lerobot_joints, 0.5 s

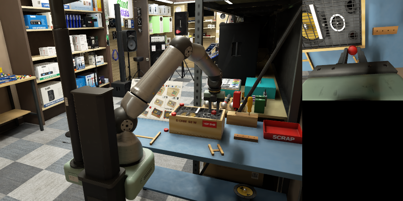R joints 44 40 23 87 -14 49 -19, 583 -274 177, 14 1 -99, 3 -100 0, 29. Torso joints 548. Base. Camera -688 -463 655, 86 40 -31, 40 -91 -4
{"j1.pos": 43.7, "j2.pos": 40.3, "j3.pos": 23.0, "j4.pos": 86.6, "j5.pos": -14.1, "j6.pos": 49.4, "j7.pos": -19.5, "grip.pos": 26, "t1.pos": 548.1, "forward.pos": 0.0, "left.pos": 0.0, "turn_left.pos": 0.0}

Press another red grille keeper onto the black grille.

{"j1.pos": 45.1, "j2.pos": 41.0, "j3.pos": 22.8, "j4.pos": 85.7, "j5.pos": -14.4, "j6.pos": 49.3, "j7.pos": -19.8, "grip.pos": 0, "t1.pos": 548.5, "forward.pos": 0.0, "left.pos": 0.1, "turn_left.pos": 0.0}
